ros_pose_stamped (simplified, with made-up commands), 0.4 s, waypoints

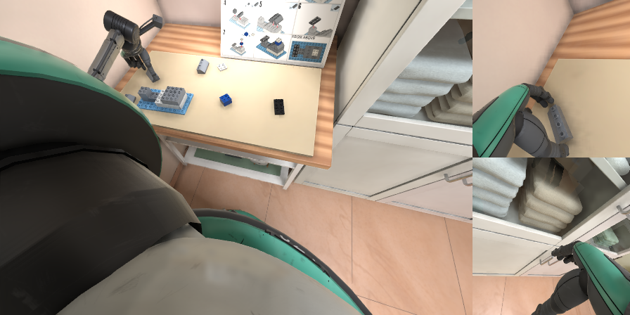R 527 -359 115, -1 0 -100, 99 -17 -1, 96, tips 15 -12 123, 21 106 124, 4 106 125, -13 107 122, -28 104 102. L 399 688 38, 0 0 -100, -31 -95 1, 75, tips 15 -2 124, 23 -92 125, 6 -92 125, -10 -40 66, -21 -39 59. Base. Camera 112 39 465, 32 30 -90, 56 -82 -8
right_pose: {position: {x: 0.5268, y: -0.3587, z: 0.1154}, orientation: {x: -0.764, y: -0.645, z: 0.003, w: 0.001}}
right_gripper: {position: 0.0960}
right_thumb: {thumb_x: 0.0150, thumb_y: -0.0120, thumb_z: 0.1231}
right_index: {index_x: 0.0211, index_y: 0.1056, index_z: 0.1242}
right_middle: {middle_x: 0.0040, middle_y: 0.1063, middle_z: 0.1253}
right_ring: {ring_x: -0.0125, ring_y: 0.1067, ring_z: 0.1216}
right_little: {little_x: -0.0281, little_y: 0.1044, little_z: 0.1022}
left_pose: {position: {x: 0.3986, y: 0.6879, z: 0.0375}, orientation: {x: 0.988, y: -0.157, z: -0.001, w: 0.002}}
left_gripper: {position: 0.0750}
left_thumb: {thumb_x: 0.0153, thumb_y: -0.0020, thumb_z: 0.1242}
left_index: {index_x: 0.0233, index_y: -0.0916, index_z: 0.1252}
left_middle: {middle_x: 0.0058, middle_y: -0.0924, middle_z: 0.1254}
left_ring: {ring_x: -0.0100, ring_y: -0.0401, ring_z: 0.0657}
left_little: {little_x: -0.0211, little_y: -0.0390, little_z: 0.0594}
base: {forward: 0.0000, left: 0.0000, turn_left: 0.000}

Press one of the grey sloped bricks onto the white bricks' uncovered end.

right_pose: {position: {x: 0.5272, y: -0.3580, z: 0.1148}, orientation: {x: -0.764, y: -0.645, z: 0.003, w: 0.001}}
right_thumb: {thumb_x: 0.0149, thumb_y: -0.0120, thumb_z: 0.1231}
left_pose: {position: {x: 0.3986, y: 0.6879, z: 0.0275}, orientation: {x: 0.988, y: -0.157, z: -0.001, w: 0.002}}
left_gripper: {position: 0.0584}
left_thumb: {thumb_x: 0.0153, thumb_y: -0.0107, thumb_z: 0.1242}
left_index: {index_x: 0.0233, index_y: -0.0815, index_z: 0.1252}
left_middle: {middle_x: 0.0058, middle_y: -0.0841, middle_z: 0.1253}
left_ring: {ring_x: -0.0101, ring_y: -0.0393, ring_z: 0.0648}
left_little: {little_x: -0.0211, little_y: -0.0390, little_z: 0.0588}
base: {forward: 0.0000, left: 0.0006, turn_left: 0.000}
